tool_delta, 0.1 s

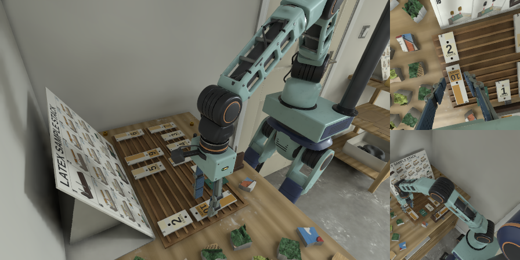R 60 474 389, -1 100 0, -54 0 84, 55. Base. Camera 533, 4 55 84, 100 -7 0

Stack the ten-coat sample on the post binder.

R500500503500500500500 B500500500
